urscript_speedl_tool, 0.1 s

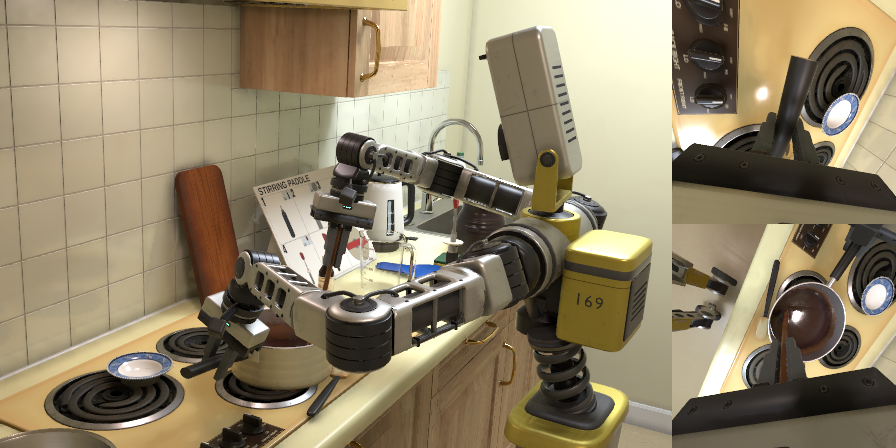R 10 434 1413, -18 98 -10, -96 -19 -19, 9. L -186 581 1246, -37 91 20, -77 -41 49, 23. Base. Camera 673, 1 25 97, 100 -4 0

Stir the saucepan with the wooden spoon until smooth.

speedl(in_tool([-0.123, -0.014, -0.005, 0.05, -0.21, 0.01]), a=5) # right
rq_move(255) # right
speedl(in_tool([0.000, 0.000, 0.000, 0.00, 0.00, 0.00]), a=5) # left
rq_move(215) # left
set_base([0.000, 0.000, 0.00])
